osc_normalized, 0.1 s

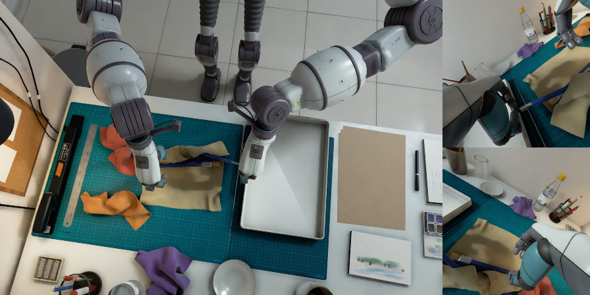R 720 -120 81, -27 9 -96, 96 0 -27, 40, tips 21 28 153, 30 88 154, 5 89 154. L 679 135 46, 0 1 -100, -100 4 0, 0, tips 24 -48 133, 28 -67 136, 9 -55 79. Base. Camera 924 79 1038, -29 -3 -96, -14 99 1

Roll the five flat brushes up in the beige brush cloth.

[-0.013, 0.056, 0.006, 0.023, 0.046, 0.006, 0.23, 0.000, -0.015, 0.000, 0.000, 0.009, 0.000, 0.000, 0.009, 0.000, 0.000, 0.000, 0.000, 0.000, 0.000, 0.000, 1.00, 0.000, 0.000, 0.000, 0.000, 0.000, 0.000, 0.000, 0.000, 0.000, 0.000, 0.000, 0.000]
